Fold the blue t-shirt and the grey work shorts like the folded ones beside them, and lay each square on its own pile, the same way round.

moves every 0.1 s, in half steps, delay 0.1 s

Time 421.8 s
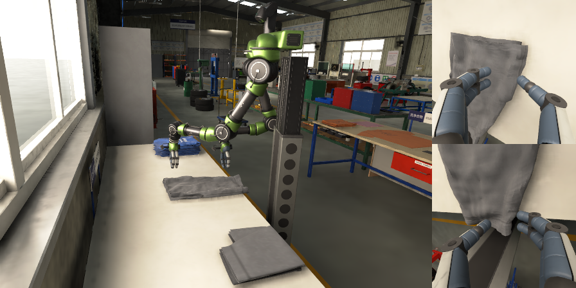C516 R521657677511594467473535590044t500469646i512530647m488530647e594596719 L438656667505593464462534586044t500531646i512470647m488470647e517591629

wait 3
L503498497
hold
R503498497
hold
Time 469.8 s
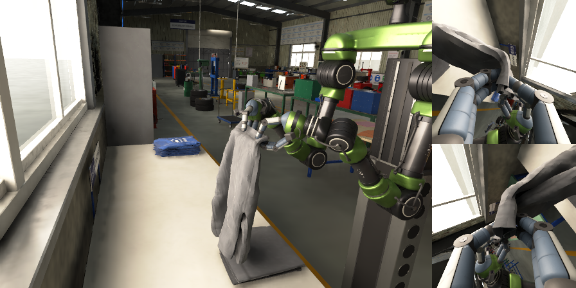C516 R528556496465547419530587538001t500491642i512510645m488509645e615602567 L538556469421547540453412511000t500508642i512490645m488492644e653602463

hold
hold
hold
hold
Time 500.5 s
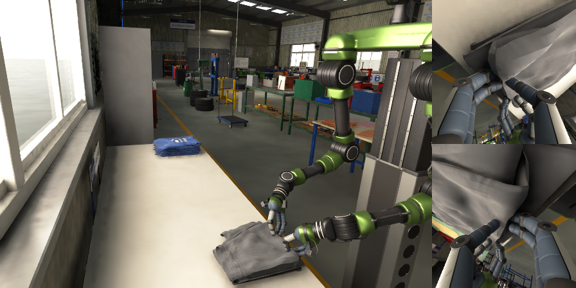C516 R568668513494585448569541559009t500487643i512514646m488513645e659598584 L577669484463585537409459503003t500510642i512488644m488491643e694599470

R500500500t500504499 Lt500497500i500504499m500501500
Rt500503500 Lt500495499i500505499m500503500
Rt500506498i500494498m500495499 Lt500490496i500509497m500507498
R500498500t500508497i500493498m500494499 L500498500t500488495i500512496m500509497
Rt500517491i500485494m500486494 Lt500479488i500519491m500516492
Rt500523486i500480491m500481491 Lt500476486i500521490m500517491
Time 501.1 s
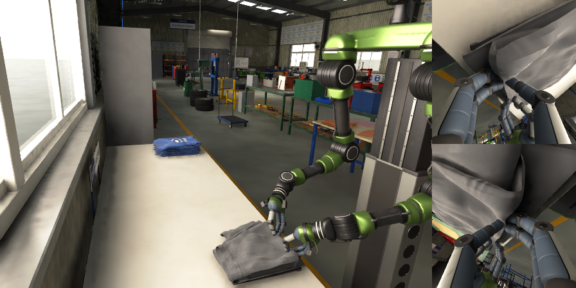C516 R568668513494585448569541559000t500491643i512509645m488508644e658598584 L577668484463585537409459503001t500510642i512489645m488494644e694599470

R500500500t500524485i500480490m500481490 L500500500t500476486i500521490m500517491
Ri500480490
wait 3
R501496502 L503498500
R501494502 L503494500
R503492503 L504492502
R503490503 L505488503
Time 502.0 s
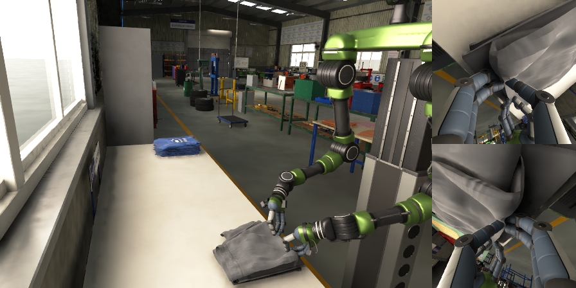C516 R568668513494585448569541559000t500491643i512508644m488508644e658598583 L577668484463585537409459503001t500509642i512489645m488494644e694599470

R504488505 L507488505
R507486505 L508488506
R509488508 L511488507
R512490508 L511488507
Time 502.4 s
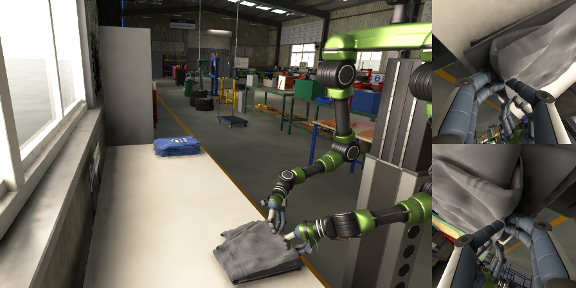C516 R569666513494585448569541559000t500491643i512508644m488508644e660598584 L577667485463585537409459503001t500509642i512489645m488494644e696599469

R512492508 L514490507
R512492508 L515492509
R512494511 L516494510
R513494510 L515496509
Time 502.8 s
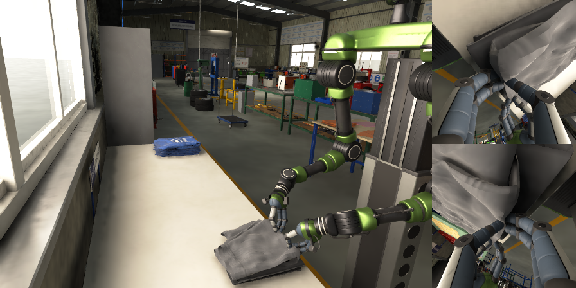C516 R570665515494585448569541559000t500491643i512508644m488508644e662597584 L579665486463585537409459503001t500509642i512489645m488494644e698598469

R513496510 L515496509
R512496508 L514496507
R510498510 L512498505
L509498505
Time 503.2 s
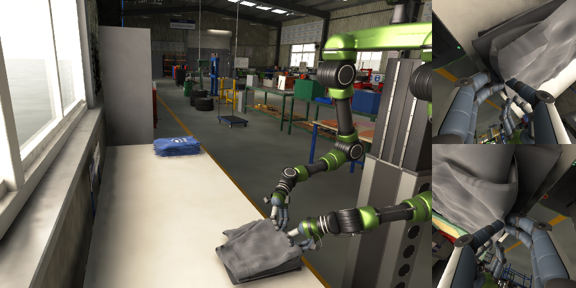C516 R572665516494585448569541559000t500491643i512508644m488508644e664596585 L581665487463585537409459503001t500509642i512489645m488494644e700597468

R505500506
L504498502
hold
hold
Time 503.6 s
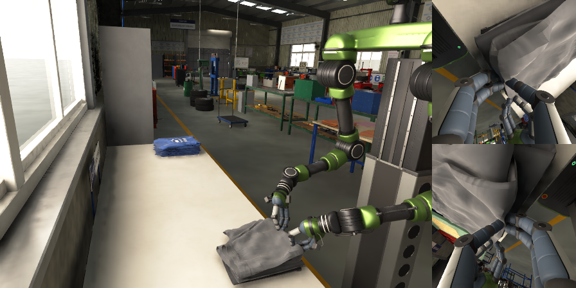C516 R573665517494585448569541559000t500491643i512508645m488508644e665596584 L582665488463585537409459503001t500509642i512489645m488494644e701597468

R501502502 L503502500
R501506502 L502506499
R501510502 L502510499
R501512502 L502512499
R501512502 L502514499
